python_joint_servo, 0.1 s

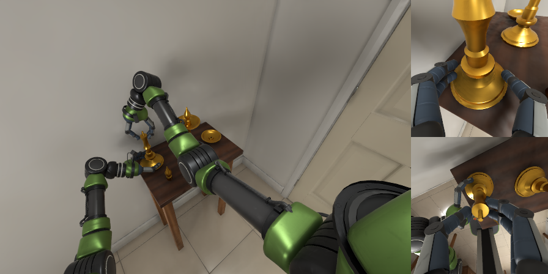R joints -15 63 57 39 -104 120, 727 25 984, 0 -1 -100, 0 -100 1, 28, tips 0 -23 145, 12 22 146, -12 22 146. L joints 0 30 74 66 -98 24, 720 28 830, 59 -66 -46, -78 -62 -11, 79, tips 0 49 145, 12 -46 147, -12 -49 146. Torso joints 466. Base. Camera 113 -29 1478, 69 -26 -67, -36 -93 0
right.servo_j([-0.270, 1.103, 0.990, 0.677, -1.812, 2.102])
right.gripper.move(0.028)
right.move_thumb(0.000, -0.023, 0.145)
right.move_index(0.012, 0.022, 0.146)
right.move_middle(-0.012, 0.022, 0.146)
left.servo_j([-0.004, 0.517, 1.286, 1.150, -1.710, 0.424])
left.gripper.move(0.079)
left.move_thumb(0.000, 0.049, 0.145)
left.move_index(0.012, -0.046, 0.147)
left.move_middle(-0.012, -0.049, 0.146)
torso.move(0.466)
base.move(0.000, 0.000, 0.000)

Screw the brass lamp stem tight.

right.servo_j([-0.261, 1.160, 0.869, 0.747, -1.888, 1.907])
right.gripper.move(0.012)
right.move_thumb(0.000, -0.013, 0.146)
right.move_index(0.012, 0.011, 0.146)
right.move_middle(-0.012, 0.011, 0.147)
left.servo_j([-0.004, 0.515, 1.282, 1.145, -1.709, 0.422])
left.move_thumb(0.000, 0.049, 0.146)
left.move_middle(-0.012, -0.047, 0.147)
